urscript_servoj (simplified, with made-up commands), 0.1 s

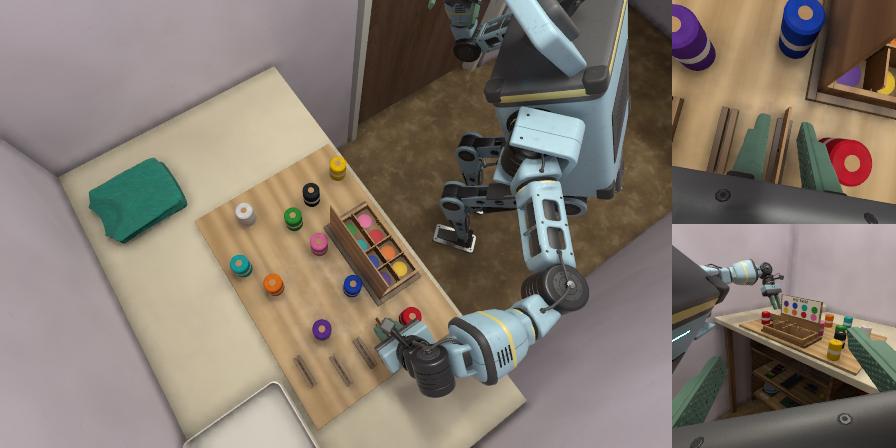R joints 67 7 -1 133 -78 85 -32, 371 -61 243, -12 99 2, 95 11 28, 110. L joints 116 116 -76 70 -58 91 -78, 249 743 99, 43 -29 -86, -56 -83 0, 26. Torso joints 278. Base. Camera 336 867 1051, 11 -31 -94, -93 -38 1
right: servoj([1.1742, 0.1242, -0.0102, 2.3180, -1.3658, 1.4867, -0.5611])
right: rq_move(0)
left: servoj([2.0247, 2.0222, -1.3252, 1.2142, -1.0100, 1.5839, -1.3587])
left: rq_move(195)
set_torso([0.278])
set_base([0.000, 0.000, 0.0000])

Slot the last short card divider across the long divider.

right: servoj([1.1713, 0.1239, -0.0103, 2.3180, -1.3661, 1.4870, -0.5634])
left: servoj([2.0678, 2.0375, -1.3897, 1.2528, -1.0162, 1.5481, -1.3567])
